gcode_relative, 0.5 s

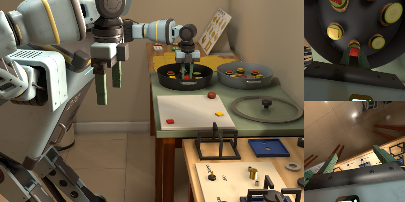R 339 -365 311, 0 0 -100, 0 100 0, 110. L 427 567 59, 0 0 -100, 97 24 0, 25. Base. Camera 606 -1213 629, -18 91 -36, 98 19 0

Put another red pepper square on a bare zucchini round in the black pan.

T2 G91 G1 X-0.4 Y0.5 Z-8.3 A0.0 B0.0 C0.0 S34.9
